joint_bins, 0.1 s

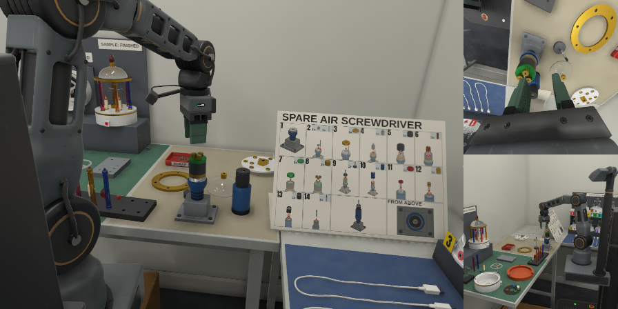R joints 29 5 105 0 70 41, 403 -194 207, 0 0 -100, 94 34 0, 39. Torso joints 386. Base. Camera -341 -247 447, 93 -5 -36, -4 -100 5

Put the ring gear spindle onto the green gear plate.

126 131 125 128 129 94 61 128 128 128 128
